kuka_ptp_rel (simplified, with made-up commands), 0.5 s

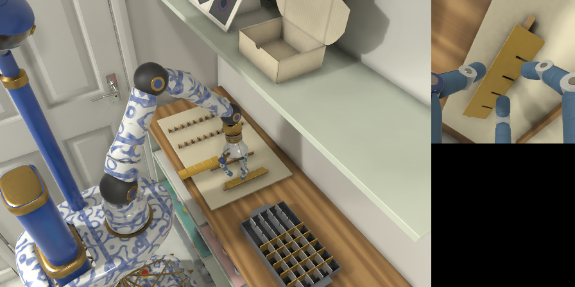R joints -24 31 -29 111 0 42 -83, 484 -62 64, -3 -25 -97, 15 95 -26, 44, tips 0 -30 146, 26 15 146, -26 15 146. Torso joints 538. Base. Camera -97 -723 1126, 41 57 -72, 80 -60 -1

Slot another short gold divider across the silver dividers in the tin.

PTP_REL {A1 27.79, A2 0.64, A3 14.32, A4 -5.96, A5 25.44, A6 7.64, A7 -32.13}
GRIP(44.1)
